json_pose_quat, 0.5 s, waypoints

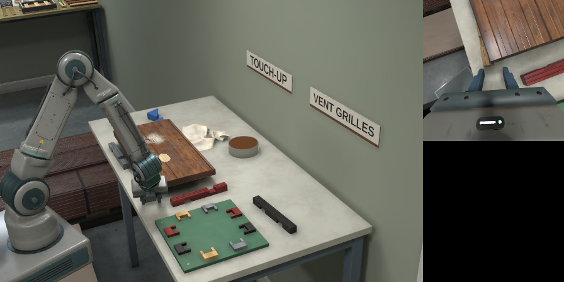R 436 -72 21, 28 43 -86, 83 -56 -1, 42. Base. Camera -403 -1343 993, 59 67 -45, 73 -68 -5
{"arm": {"position": [0.436, -0.072, 0.021], "rotation": [0.129, -0.850, -0.453, -0.235], "gripper": 0.042}, "base": [0.000, 0.000, 0.000]}

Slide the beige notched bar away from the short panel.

{"arm": {"position": [0.435, -0.068, 0.022], "rotation": [0.162, -0.826, -0.461, -0.282], "gripper": 0.048}}
